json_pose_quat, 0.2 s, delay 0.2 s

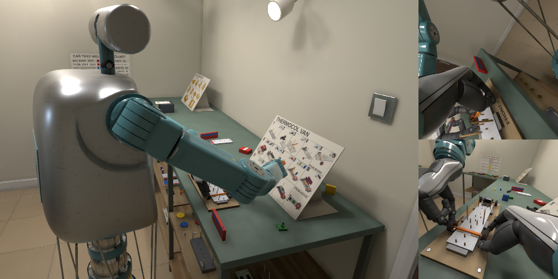R 457 -65 26, -50 24 -83, 31 95 9, 11, tips 16 29 124, 15 66 126, 7 44 63. L 360 -34 32, 30 -8 -95, 24 97 0, 0, tips 17 -41 123, 17 -53 123, 7 -44 68. Base. Camera -147 -810 600, 52 78 -35, 84 -54 4
{"right": {"position": [0.457, -0.065, 0.026], "rotation": [0.275, -0.139, -0.948, -0.085], "gripper": 0.011, "thumb": [0.016, 0.029, 0.124], "index": [0.015, 0.066, 0.126], "middle": [0.007, 0.044, 0.063]}, "left": {"position": [0.360, -0.034, 0.032], "rotation": [0.153, 0.120, 0.981, -0.020], "gripper": 0.000, "thumb": [0.017, -0.041, 0.123], "index": [0.017, -0.053, 0.123], "middle": [0.007, -0.044, 0.068]}, "base": [0.000, 0.000, 0.000]}

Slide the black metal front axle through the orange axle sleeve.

{"right": {"position": [0.456, -0.065, 0.024], "rotation": [0.275, -0.138, -0.948, -0.085], "gripper": 0.000, "thumb": [0.015, 0.039, 0.122], "index": [0.017, 0.053, 0.122]}, "left": {"position": [0.357, -0.033, 0.032], "rotation": [0.153, 0.121, 0.981, -0.016], "thumb": [0.015, -0.037, 0.124], "index": [0.016, -0.057, 0.124], "middle": [0.007, -0.044, 0.069]}}
